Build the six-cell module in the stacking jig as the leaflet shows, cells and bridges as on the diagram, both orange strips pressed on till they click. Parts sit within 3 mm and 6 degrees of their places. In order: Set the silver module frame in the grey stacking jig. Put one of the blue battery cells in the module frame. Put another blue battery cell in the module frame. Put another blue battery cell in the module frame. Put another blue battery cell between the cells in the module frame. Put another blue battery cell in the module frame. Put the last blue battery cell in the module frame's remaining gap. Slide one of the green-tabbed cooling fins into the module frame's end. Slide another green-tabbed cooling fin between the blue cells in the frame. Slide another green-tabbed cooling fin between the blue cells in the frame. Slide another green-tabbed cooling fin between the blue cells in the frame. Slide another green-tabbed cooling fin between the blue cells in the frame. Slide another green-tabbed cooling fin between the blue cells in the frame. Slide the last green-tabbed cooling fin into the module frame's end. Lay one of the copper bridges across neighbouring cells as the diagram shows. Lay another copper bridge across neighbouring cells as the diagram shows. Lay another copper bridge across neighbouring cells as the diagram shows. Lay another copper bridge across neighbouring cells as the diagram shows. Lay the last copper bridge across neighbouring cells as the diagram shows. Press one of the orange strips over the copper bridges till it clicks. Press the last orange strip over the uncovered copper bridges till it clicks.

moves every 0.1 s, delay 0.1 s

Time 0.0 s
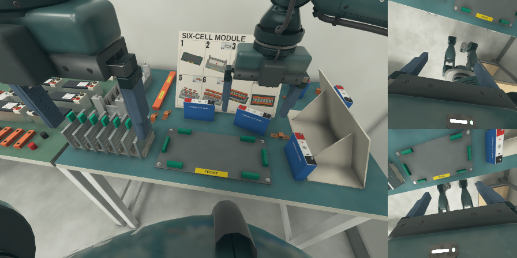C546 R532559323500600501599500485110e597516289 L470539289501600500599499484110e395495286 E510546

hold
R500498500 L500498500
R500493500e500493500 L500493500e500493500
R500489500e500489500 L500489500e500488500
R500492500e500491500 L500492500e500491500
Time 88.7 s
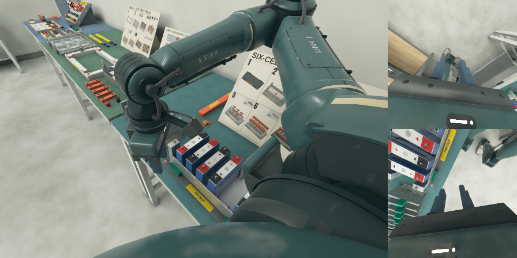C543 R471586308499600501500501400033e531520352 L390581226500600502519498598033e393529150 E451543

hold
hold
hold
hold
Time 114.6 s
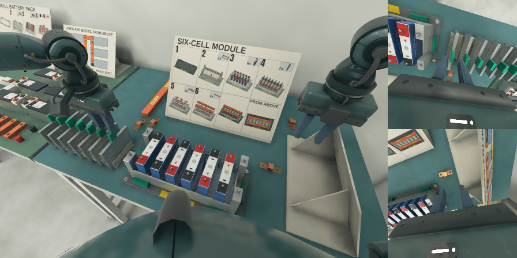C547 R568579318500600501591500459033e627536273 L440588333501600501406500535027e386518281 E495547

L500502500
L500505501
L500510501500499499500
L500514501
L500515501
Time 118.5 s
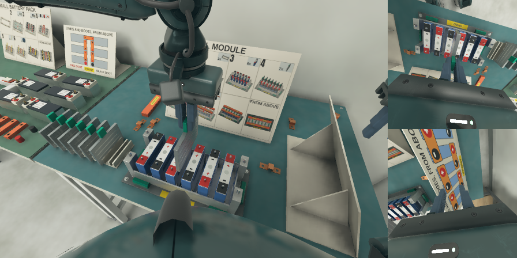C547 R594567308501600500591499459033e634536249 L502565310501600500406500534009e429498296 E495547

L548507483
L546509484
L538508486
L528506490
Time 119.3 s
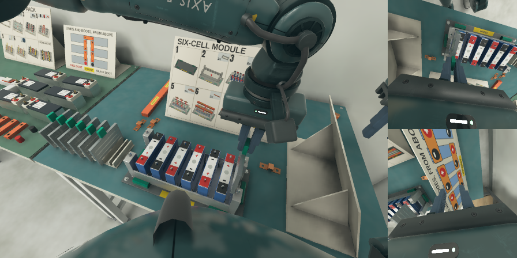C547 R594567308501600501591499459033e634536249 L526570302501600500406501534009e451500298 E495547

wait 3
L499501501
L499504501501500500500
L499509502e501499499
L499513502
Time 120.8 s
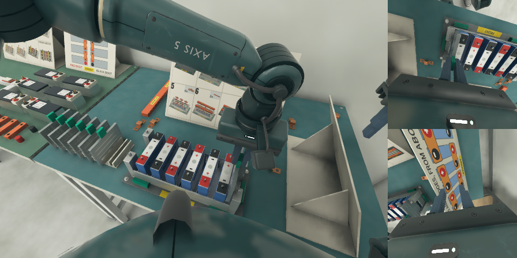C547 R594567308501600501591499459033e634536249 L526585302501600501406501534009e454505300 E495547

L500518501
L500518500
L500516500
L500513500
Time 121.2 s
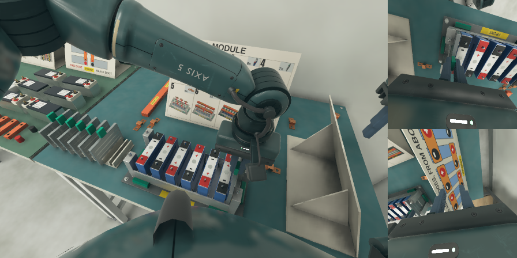C547 R594567308501600501591499459033e634536249 L526594302501600501406501534009e456510302 E495547

L499509500
L499505500
L500503500
hold
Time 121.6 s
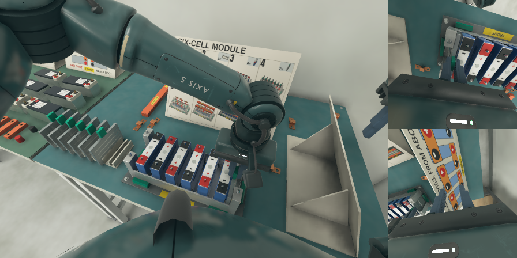C547 R594567308501600501591499459033e634536249 L526597302502600501406501534009e457511302 E495547

hold
L499501500501500500500
hold
hold
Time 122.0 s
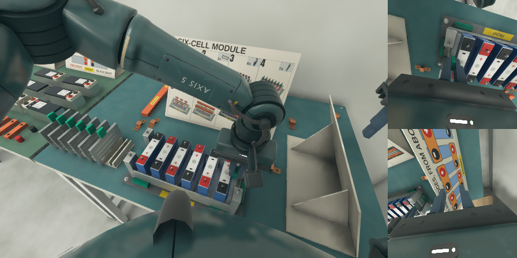C547 R594567308501600501591500459033e634537249 L526597303501600501406501534009e457511302 E495547

L500502500501500500510
hold
hold
hold
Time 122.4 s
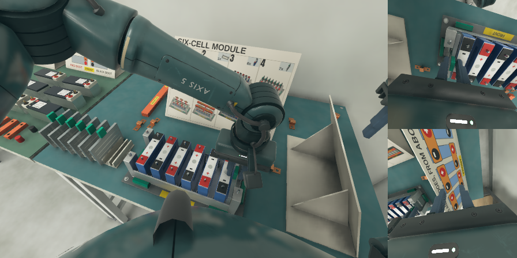C547 R594567308501600501591499459033e634536249 L526598302501600501406501534019e457511302 E495547

hold
hold
L500497500
L499492501
L496486502
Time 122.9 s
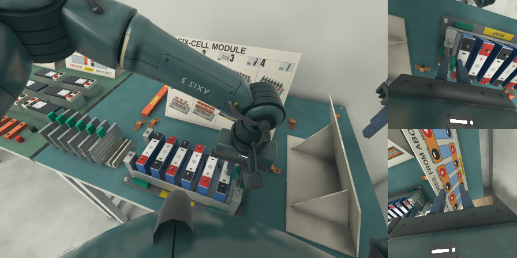C547 R594567308501600501591500459033e634536249 L526596303501600502406501534019e456510302 E495547

L492483503
L480484507
L467487512499500501508
L457492515
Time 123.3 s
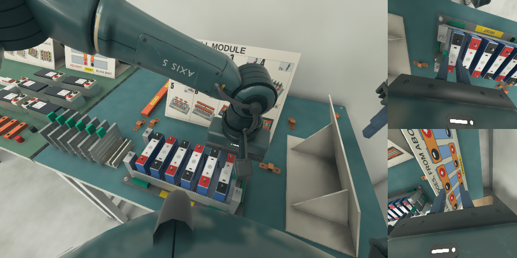C547 R594567308501600501591500459033e633537249 L519590305501600502406501534019e451507302 E495547

L451497517
L449499518
L449500518
L449501518
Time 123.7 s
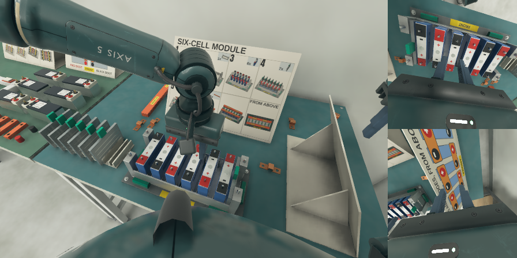C547 R594567308501600501591500459033e634537249 L495589314501600501406501534028e425506300 E495547

L449500518e458501487
L449500519e459503485
L449500518e461505483
L449501518e464506482
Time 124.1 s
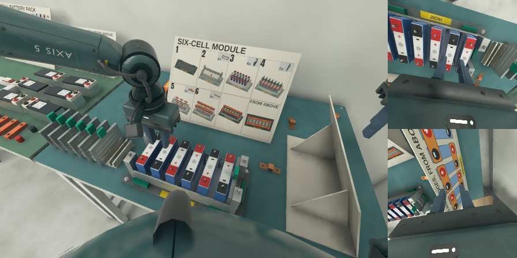C547 R594567308501600501591500459033e634537249 L472588322502600501406501534028e407507293 E495547

L449500518e468506482
L449500518
L449500518
L449500518499500500500
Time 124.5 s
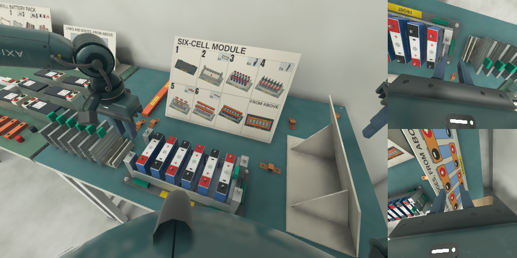C547 R594567308501600501591500459033e634536249 L450588330502600502406501535028e393511284 E495547

L452500518
L461501515
L471500510
L484500506
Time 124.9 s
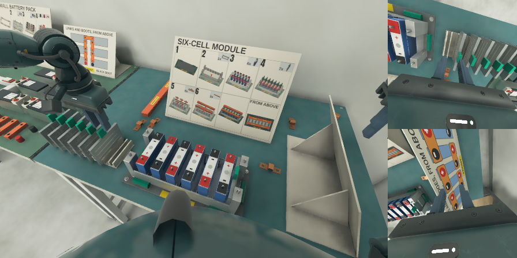C547 R594567308501600501591500459033e634537249 L433588336502600501406502535028e387515280 E495547

L494500503
L498500501
hold
hold
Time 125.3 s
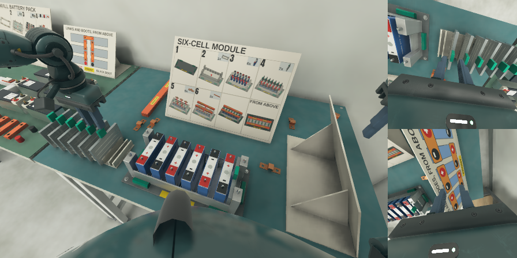C547 R594567308501600501591500459033e634537249 L430588337502600501406501535028e385515278 E495547

hold
L501502500
L501505500
L500510500
L500514500e502502503
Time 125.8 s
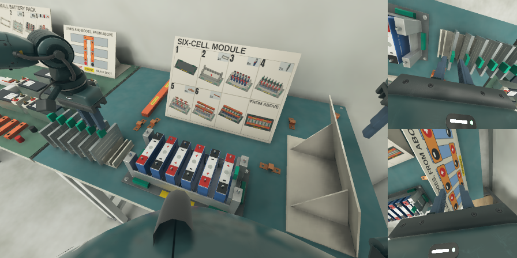C547 R594567308501600501591499459033e634537249 L430590337502600501406501535028e385516279 E495547

L500516500501499500500
L500515500
L500512500
L500508500
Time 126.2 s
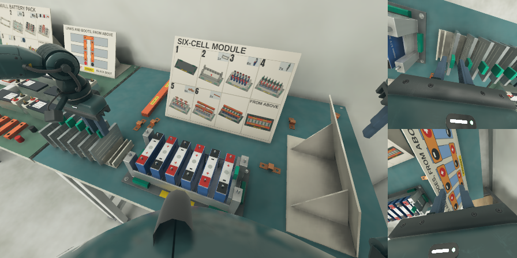C547 R594567308501600501591499459033e634536249 L430597337502600502406501534028e386518280 E495547

L500504500
hold
hold
L500500500500500500473
hold
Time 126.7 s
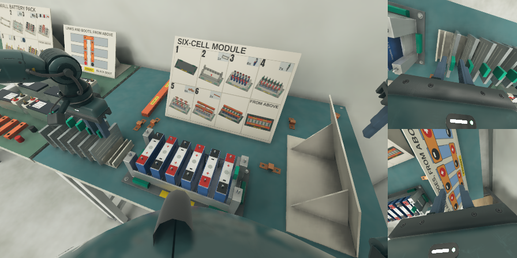C547 R594567308501600501591499459033e634536249 L430598337502600502406501534027e386518280 E495547

hold
hold
hold
hold
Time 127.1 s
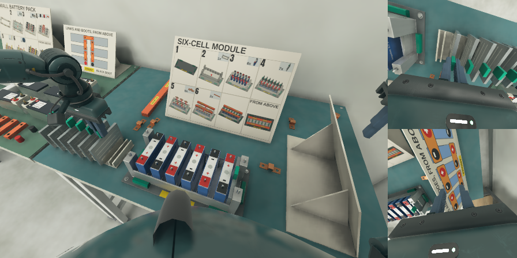C547 R594567308501600501591499459033e634536249 L430598337502600502406501534009e386518280 E495547

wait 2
L500497500
L500493500
L500486500
L501480500
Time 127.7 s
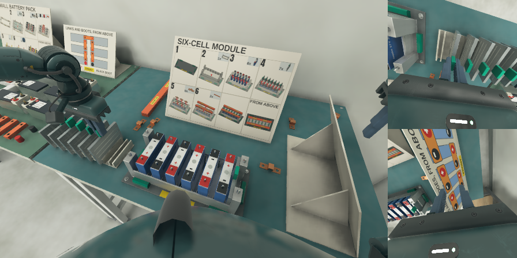C547 R594567308501600501591499459033e634536249 L430595337502600502406501534009e385517280 E495547

L503475499
L507471498
L516469494
L525466491e510480501
